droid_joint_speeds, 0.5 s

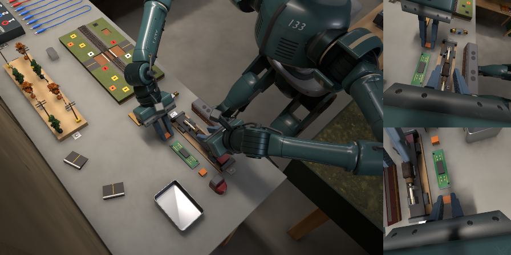R joints 106 6 -125 63 -29 55 -68, 541 54 17, -9 49 -87, 98 18 0, 18. L joints 111 59 -117 110 -49 43 -49, 454 135 62, 12 -70 -71, -98 -17 0, 30. Torso joints 298. Camera 745 473 789, -31 -44 -84, -85 53 4

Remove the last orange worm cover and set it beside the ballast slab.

[0.00, 0.00, 0.00, 0.00, 0.00, 0.00, 0.00, 0.72, 0.00, 0.00, 0.00, 0.00, 0.00, 0.00, 0.00, 0.73, 0.000]
